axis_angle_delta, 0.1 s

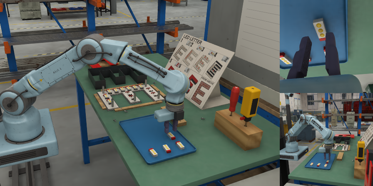R 604 -351 42, 1 0 -100, 100 3 1, 25. Base. Camera 124 -1144 622, 35 83 -42, 92 -39 1

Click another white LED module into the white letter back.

position: 0.0 -0.2 -1.8; rotation: -0.08 -0.17 0.98 0.3
base: 0.0 0.0 0.0
